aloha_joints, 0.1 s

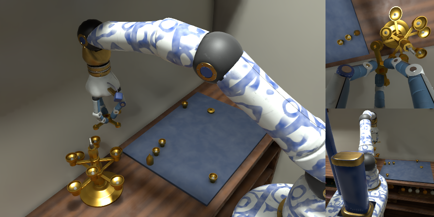R joints -19 45 -16 57 10 79 -41, 637 107 265, 1 -2 -100, 69 72 -1, 18, tips 0 -13 146, 16 8 147, -17 9 146. Torso joints 585. Base. Camera 58 525 802, 53 -60 -60, -77 -64 -3
[-0.326, 0.782, -0.273, 0.989, 0.171, 1.382, -0.707, 0.12, 0.000, -0.013, 0.146, 0.016, 0.008, 0.147, -0.017, 0.009, 0.146, 0.585, 0.000, 0.000, 0.000]

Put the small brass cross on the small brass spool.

[-0.392, 0.823, -0.254, 0.905, 0.171, 1.419, -0.621, 0.02, 0.000, -0.002, 0.140, -0.003, 0.000, 0.138, 0.000, 0.001, 0.137, 0.585, 0.000, 0.000, 0.000]
